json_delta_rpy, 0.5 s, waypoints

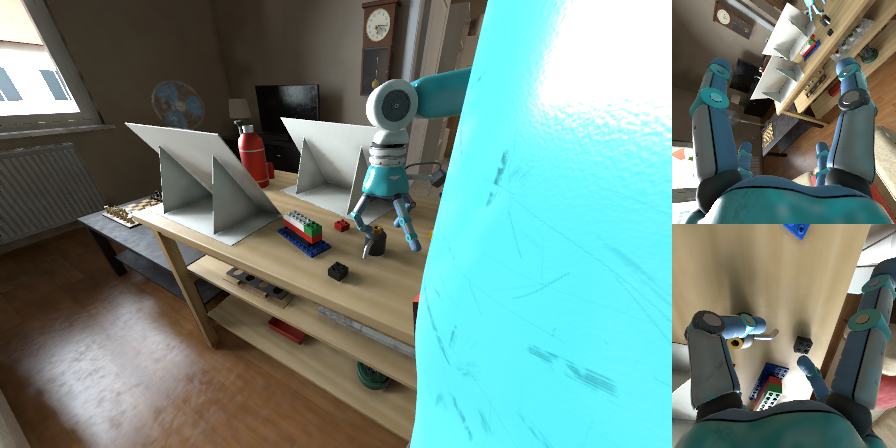R 232 -450 108, -8 5 -100, 61 79 -1, 50, tips 0 -33 115, 95 0 110, 0 31 111, -96 0 108. L 420 310 407, 13 -96 -26, -96 -6 -26, 126, tips 0 73 123, 73 0 123, 0 -73 123, -73 0 123. Base. Head -60 30. Camera 122 -78 339, 44 -75 -50, -86 -51 0

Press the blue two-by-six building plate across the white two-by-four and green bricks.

{"right": {"position": {"x": -108.0, "y": 6.3, "z": -10.0}, "rotation": {"roll": 7.8, "pitch": 0.0, "yaw": 4.4}, "grip": 0.33, "thumb": {"thumb_x": 0.0, "thumb_y": 1.8, "thumb_z": -1.0}, "index": {"index_x": 1.8, "index_y": 0.0, "index_z": -1.4}, "middle": {"middle_x": 0.0, "middle_y": -3.1, "middle_z": -1.0}, "ring": {"ring_x": -0.4, "ring_y": 0.0, "ring_z": -0.4}}, "left": {"position": {"x": 0.8, "y": 0.8, "z": 0.2}, "rotation": {"roll": 0.0, "pitch": 0.0, "yaw": 0.1}}, "base": {"forward": -0.4, "left": 0.0, "turn_left": 0.0}, "head": {"pan": 1.0, "tilt": -0.1}}
